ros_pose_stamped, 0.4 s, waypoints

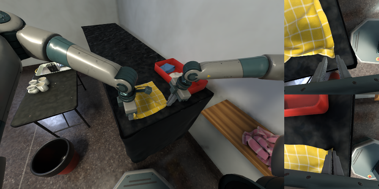R 524 -218 20, 12 17 -98, -97 -17 -15, 3. L 446 24 52, 11 2 -99, -98 -18 -12, 32. Base. Head -6 46. Camera 135 -10 524, 69 -7 -72, -10 -100 0
right_pose: {position: {x: 0.5245, y: -0.2178, z: 0.0200}, orientation: {x: -0.764, y: 0.637, z: 0.011, w: 0.105}}
right_gripper: {position: 0.0026}
left_pose: {position: {x: 0.4457, y: 0.0242, z: 0.0516}, orientation: {x: -0.769, y: 0.637, z: -0.036, w: 0.045}}
left_gripper: {position: 0.0324}
base: {forward: 0.0000, left: 0.0000, turn_left: 0.000}
head: {pan: -0.099, tilt: 0.799}

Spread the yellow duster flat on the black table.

right_pose: {position: {x: 0.5244, y: -0.2177, z: 0.0199}, orientation: {x: -0.764, y: 0.637, z: 0.011, w: 0.105}}
right_gripper: {position: 0.0000}
left_pose: {position: {x: 0.4376, y: 0.0391, z: 0.0994}, orientation: {x: -0.748, y: 0.663, z: -0.015, w: 0.020}}
head: {pan: -0.101, tilt: 0.799}
